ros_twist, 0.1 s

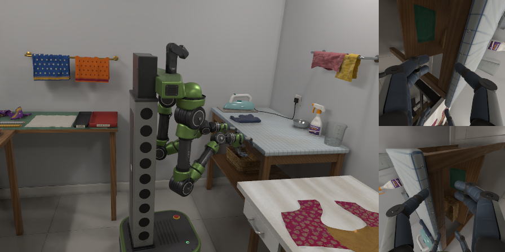R 519 -88 834, 77 7 -64, -64 1 -77, 49, tips 0 -34 145, 12 33 147, -12 32 147. L 520 110 831, 77 -7 -64, 64 0 77, 49, tips 0 34 146, 12 -33 147, -12 -32 147. Base. Camera -367 -1548 1478, 31 90 -30, 95 -30 6

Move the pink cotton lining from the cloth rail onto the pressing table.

right_twist: {linear: {x: -0.003, y: 0.000, z: 0.085}, angular: {x: 0.00, y: 0.00, z: 0.00}}
right_gripper: {position: 0.050}
right_thumb: {thumb_x: 0.000, thumb_y: 0.000, thumb_z: 0.000}
right_index: {index_x: 0.000, index_y: 0.000, index_z: 0.000}
right_middle: {middle_x: 0.000, middle_y: 0.000, middle_z: 0.000}
left_twist: {linear: {x: -0.003, y: 0.000, z: 0.091}, angular: {x: 0.00, y: 0.00, z: 0.00}}
left_gripper: {position: 0.050}
left_thumb: {thumb_x: 0.000, thumb_y: 0.000, thumb_z: 0.000}
left_index: {index_x: 0.000, index_y: 0.000, index_z: 0.000}
left_middle: {middle_x: 0.000, middle_y: 0.000, middle_z: 0.000}
cmd_vel: {linear: {x: 0.000, y: 0.000}, angular: {z: 0.00}}
